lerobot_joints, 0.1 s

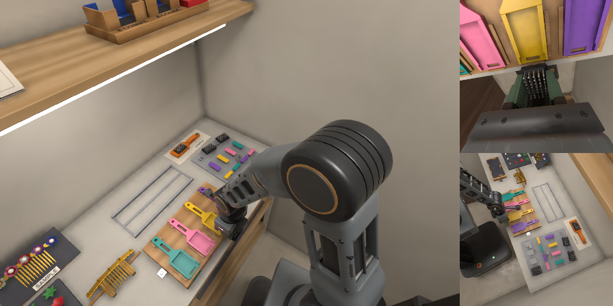R joints 23 17 136 -1 26 -14, 346 -123 72, 1 -1 -100, -14 -99 1, 35. Torso joints 493. Base. Camera 210 162 759, 30 -61 -73, -89 -45 1
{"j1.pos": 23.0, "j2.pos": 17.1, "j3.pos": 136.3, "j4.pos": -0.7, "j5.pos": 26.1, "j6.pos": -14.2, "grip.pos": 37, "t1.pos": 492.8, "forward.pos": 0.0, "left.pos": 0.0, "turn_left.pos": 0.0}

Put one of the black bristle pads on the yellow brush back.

{"j1.pos": 22.9, "j2.pos": 18.7, "j3.pos": 136.2, "j4.pos": -0.6, "j5.pos": 24.6, "j6.pos": -14.4, "grip.pos": 0, "t1.pos": 492.8, "forward.pos": 0.0, "left.pos": 0.0, "turn_left.pos": 0.0}
